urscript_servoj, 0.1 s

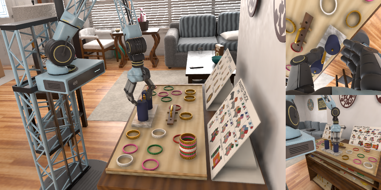R joints -55 33 -51 138 55 31 94, 478 76 162, 1 0 -100, -71 -71 -1, 62, tips 0 -42 176, 30 38 178, 0 43 178, -30 38 178. Torso joints 574. Base. Camera 1045 -1046 723, -41 82 -40, 91 41 -7
servoj([-0.9515, 0.5697, -0.8873, 2.4130, 0.9513, 0.5442, 1.6328])
rq_move(152)
set_thumb([0.000, -0.042, 0.176])
set_index([0.030, 0.038, 0.178])
set_middle([0.000, 0.043, 0.178])
set_ring([-0.030, 0.038, 0.178])
set_torso([0.574])
set_base([0.000, 0.000, 0.0000])

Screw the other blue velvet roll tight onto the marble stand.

servoj([-0.8638, 0.5206, -0.7837, 2.4096, 0.8481, 0.4944, 1.2881])
rq_move(157)
set_thumb([0.000, -0.041, 0.176])
set_middle([0.000, 0.041, 0.177])
set_base([0.000, 0.000, 0.0001])
